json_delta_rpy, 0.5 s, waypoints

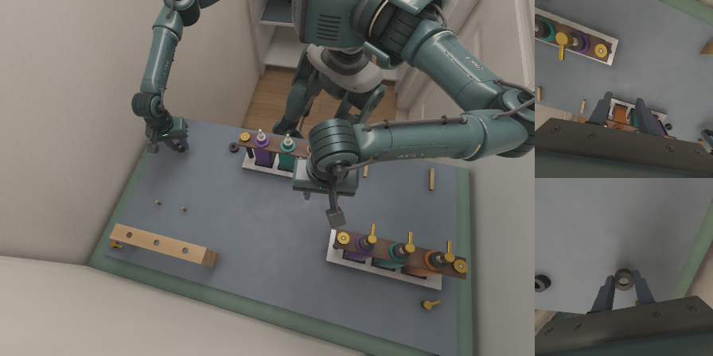R 601 -106 52, 0 0 -100, 83 -55 0, 32. L 439 359 244, 0 0 -100, 66 -75 0, 41. Base. Camera 608 463 783, -19 -36 -91, -77 64 -9

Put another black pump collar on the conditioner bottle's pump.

{"right": {"position": {"x": -67.7, "y": 82.4, "z": 78.0}, "rotation": {"roll": 0.3, "pitch": -0.1, "yaw": 32.1}, "grip": 0.23}, "base": {"forward": 0.0, "left": -0.1, "turn_left": 0.0}}
